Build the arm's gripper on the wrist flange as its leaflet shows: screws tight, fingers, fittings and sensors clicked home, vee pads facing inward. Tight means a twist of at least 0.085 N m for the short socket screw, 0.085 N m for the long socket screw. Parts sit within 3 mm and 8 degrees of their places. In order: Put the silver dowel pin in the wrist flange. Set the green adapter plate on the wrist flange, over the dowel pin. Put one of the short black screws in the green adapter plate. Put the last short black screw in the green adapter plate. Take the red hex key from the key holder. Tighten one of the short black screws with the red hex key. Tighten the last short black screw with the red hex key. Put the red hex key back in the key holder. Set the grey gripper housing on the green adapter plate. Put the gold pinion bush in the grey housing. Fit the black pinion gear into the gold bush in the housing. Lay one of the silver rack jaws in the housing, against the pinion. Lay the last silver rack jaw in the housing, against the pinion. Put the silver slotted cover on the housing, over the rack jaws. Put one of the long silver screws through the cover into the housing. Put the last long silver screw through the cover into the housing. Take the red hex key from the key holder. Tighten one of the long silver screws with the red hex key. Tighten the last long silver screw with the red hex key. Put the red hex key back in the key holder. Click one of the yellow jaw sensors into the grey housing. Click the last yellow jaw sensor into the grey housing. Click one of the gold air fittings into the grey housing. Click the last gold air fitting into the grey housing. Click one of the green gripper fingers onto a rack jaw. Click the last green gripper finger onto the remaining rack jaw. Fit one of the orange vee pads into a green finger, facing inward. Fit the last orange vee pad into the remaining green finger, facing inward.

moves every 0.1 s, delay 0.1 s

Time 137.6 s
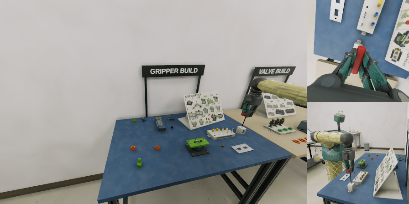C523 R677597421500600500479500598019e656542302

hold
hold
R499500500
R500501499
R500501499
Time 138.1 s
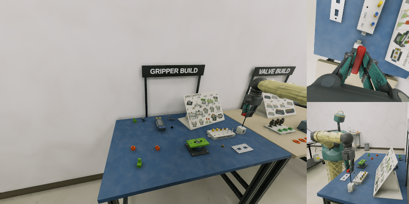C523 R677597421500600500479500598019e656542302

R499501499
R499502499
R500503499500501499500
R499503500
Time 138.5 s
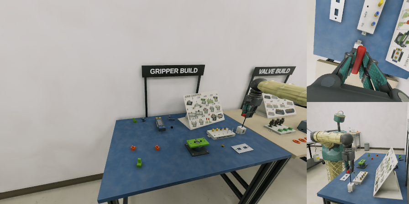C523 R677598420500600500479500598019e656542302

R498503500500500500500
R499502499
R500500499
hold
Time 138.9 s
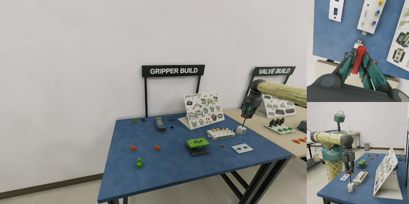C523 R677599420500600500480500598019e657543302

hold
R499508499
R499517499
R500520499e504510500
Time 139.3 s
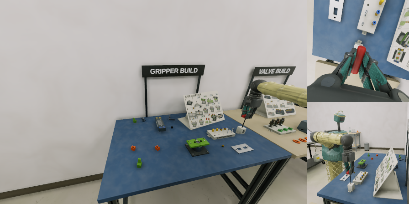C523 R677601420500600500480500598019e657543302

R500517499e504510500
R499511499
R499505499
hold
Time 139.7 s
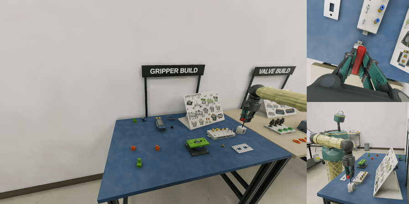C523 R677609420499600500480500598019e658547301

R499500500
hold
hold
hold
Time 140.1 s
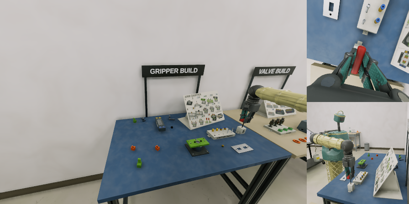C523 R677609420500600500480500598019e658547302

R499499500
R499499500
hold
R500500499
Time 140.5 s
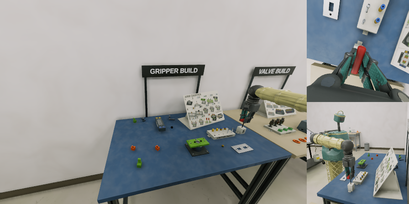C523 R677609420500600500480500598019e658547302

hold
hold
hold
R500500499499500499515
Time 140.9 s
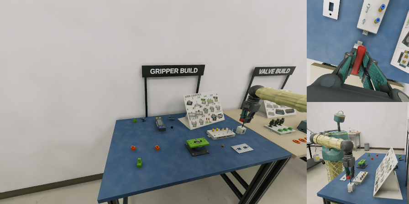C523 R677609420500600500480500598019e659547302

hold
hold
hold
R498498501
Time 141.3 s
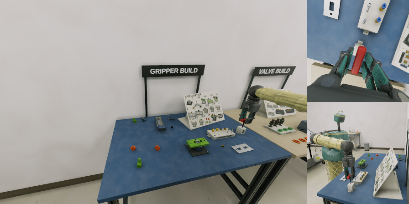C523 R678610420500600499480501598034e658547302

hold
hold
hold
hold
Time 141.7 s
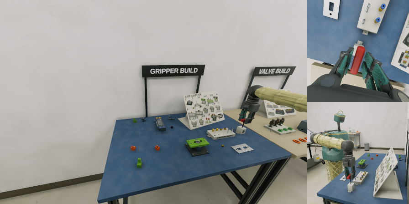C523 R677609420500600499480501598034e658546302

hold
R499487499
R498473499
R492460501501498500500
R483454502500495500540e493485500
